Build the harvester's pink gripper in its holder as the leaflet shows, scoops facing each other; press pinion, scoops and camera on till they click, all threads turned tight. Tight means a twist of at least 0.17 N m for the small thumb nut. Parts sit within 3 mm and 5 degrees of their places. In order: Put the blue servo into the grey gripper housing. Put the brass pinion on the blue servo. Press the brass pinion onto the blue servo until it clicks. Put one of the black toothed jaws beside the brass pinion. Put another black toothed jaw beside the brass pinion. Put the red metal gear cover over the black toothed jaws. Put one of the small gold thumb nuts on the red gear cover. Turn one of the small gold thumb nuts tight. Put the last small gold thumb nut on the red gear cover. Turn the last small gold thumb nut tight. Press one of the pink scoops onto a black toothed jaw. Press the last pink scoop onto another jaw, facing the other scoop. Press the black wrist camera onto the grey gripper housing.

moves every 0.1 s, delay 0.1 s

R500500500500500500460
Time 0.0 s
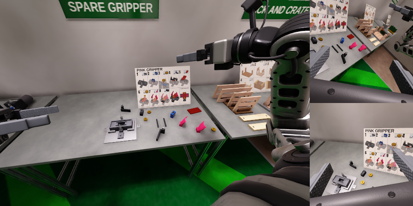C538 R530524340443532576580503560110e601567294 L435548296581520555559463428110e397586213

R500507503499499499460
R500519509497498496460
R501532515494497494489
R501542519492496493500
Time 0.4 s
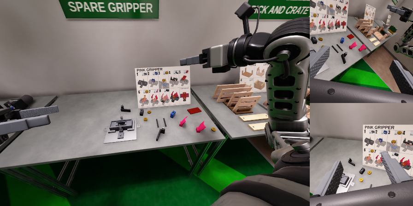C538 R530529342443536574579501561070e601569293 L435548296581520555559463428110e397586213

R500547521492496492500
R501548522492496491500
R501548521492495491500
R501548521492495491500
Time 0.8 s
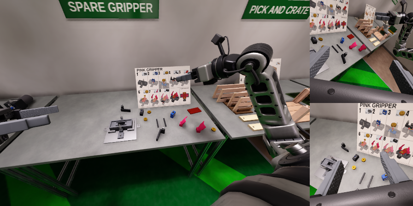C538 R531549351443551565575500566066e600575288 L435548296581520556559463428110e397586213

R501547521492495491500
R502547521492496491500
R502546521492496491500
R502547521492496491500e494499509
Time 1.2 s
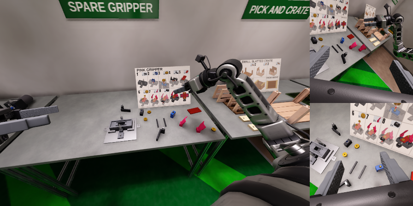C538 R531569360447566554570498571066e600576288 L435548296581520556559463428110e397586213

R502546521492495492500e490501511
R502547520492495492500e488502512
R502546519492496492500e486503513
R502546518493497492500e484504513
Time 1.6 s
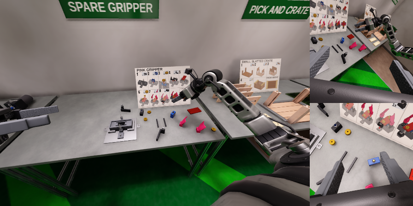C538 R532590369452578541564499577066e597576292 L435548296581520556559463428110e397586213

R502544517494497493500e483505512
R501543515495497494500e483506510
R501539510496498495500e486507506
R501533506498499497500
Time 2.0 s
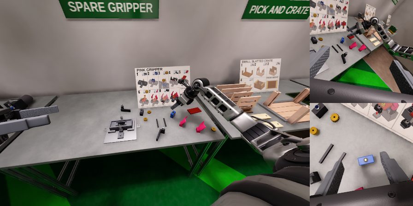C538 R532608376459585531561500580066e590578297 L435548296581520556559463428110e397586213

R500521502499499499500
R500509500
R500501500
hold
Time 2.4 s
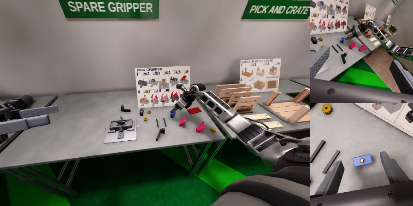C538 R533616377460587530560500580066e587580297 L435548296581520556559463428110e397586213

hold
R499506501500502500500
R496515502500504500500
R496521502500503500500
R498519501500502500500
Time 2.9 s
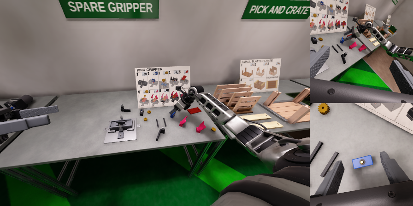C538 R531621378461587531563500578066e585581297 L435548296581520556559463428110e397586213

R499512500
R500505500
R500501500
R500500500500500500460
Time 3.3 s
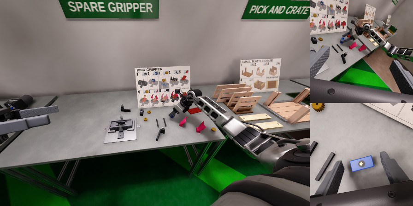C538 R531624378461587531563500578066e585582296 L435548296581520556559463428110e397586213

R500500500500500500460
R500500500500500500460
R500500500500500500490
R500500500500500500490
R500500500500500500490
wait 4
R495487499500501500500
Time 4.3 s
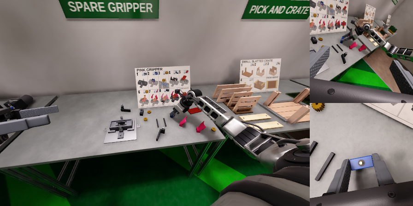C538 R531624378461587531563500577039e585582296 L435548296581520555559463428110e397586213

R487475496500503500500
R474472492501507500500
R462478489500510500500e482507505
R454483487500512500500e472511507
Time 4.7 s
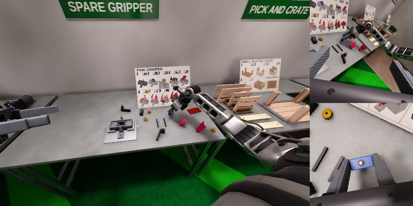C538 R526617376463587534567500574040e584582297 L435548296581520555559463428110e397586213

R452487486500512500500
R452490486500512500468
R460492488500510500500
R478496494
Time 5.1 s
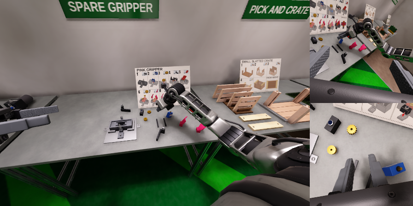C538 R506610370470587540579500561012e571586300 L435548296581520555559463428110e397586213

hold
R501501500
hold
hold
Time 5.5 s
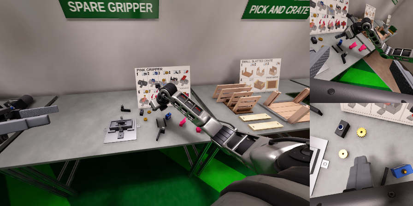C538 R500609369471587541582500558000e567587301 L435548296581520556559463428110e397586213

R506500501501499501540
R513501502502497502540
R525502504504495503540
R535503505506493505536
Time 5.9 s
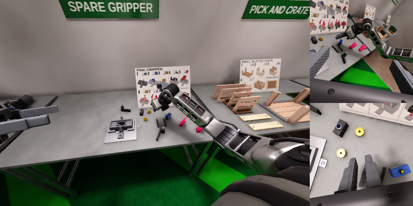C538 R503610369469586542581500559030e570587300 L435548296581520555559463428110e397586213

R541504506507492506500
R540506506506491506500
R530511505505493504500
R519514503503496502500
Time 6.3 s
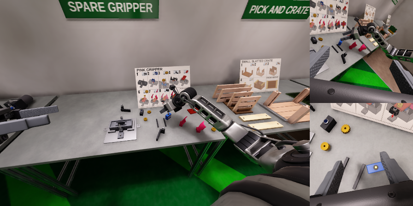C538 R519611371458579545573500568066e586584292 L435548296581520555559463428110e397586213

R508510501501499501500
hold
R500501500
hold
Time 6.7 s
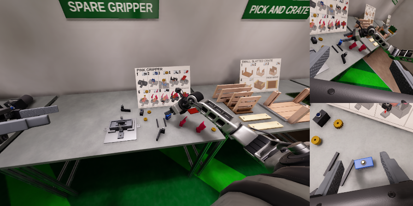C538 R524615372455577546571500570066e590584289 L435548296581520555559463428110e397586213

R499502501
R497510503
R495518504
R496520503e490509497
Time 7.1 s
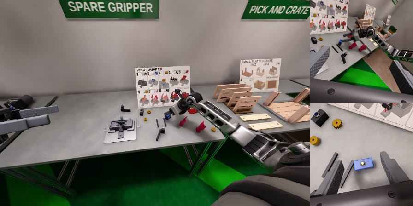C538 R523618373455577545571500570066e589585289 L435548296581520556559463428110e397586213

R498516502
R500510500500501500500
hold
R500500500
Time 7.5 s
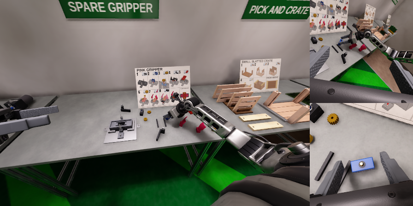C538 R522624373455577546572500570066e586588288 L435548296581520556559463428110e397586213

R500500500500500500460
R500500500500500500460
R500500500500500500460
R500500500500500500490
